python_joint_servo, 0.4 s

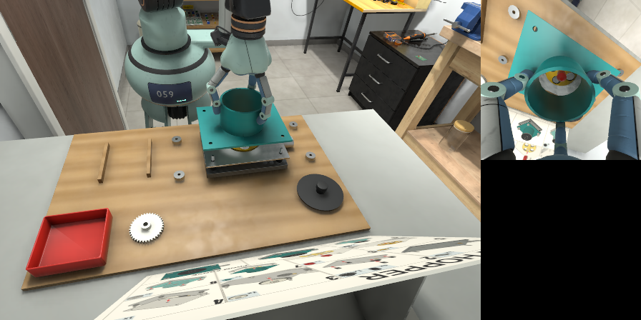R joints -23 19 101 -4 52 -68, 437 188 145, 1 1 -100, -6 100 0, 91, tips 0 -55 147, 45 26 146, -46 26 147. Torso joints 273. Base. Camera 915 94 470, -69 14 -71, 15 99 5
arm.servo_j([-0.403, 0.332, 1.763, -0.066, 0.911, -1.192])
arm.gripper.move(0.091)
arm.move_thumb(0.000, -0.055, 0.147)
arm.move_index(0.045, 0.026, 0.146)
arm.move_middle(-0.046, 0.026, 0.147)
torso.move(0.273)
base.move(0.000, 0.000, 0.000)

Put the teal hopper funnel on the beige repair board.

arm.servo_j([-0.189, 0.242, 1.842, -0.028, 0.915, -1.427])
arm.gripper.move(0.076)
arm.move_thumb(0.000, -0.039, 0.146)
arm.move_index(0.021, 0.013, 0.142)
arm.move_middle(-0.022, 0.013, 0.143)
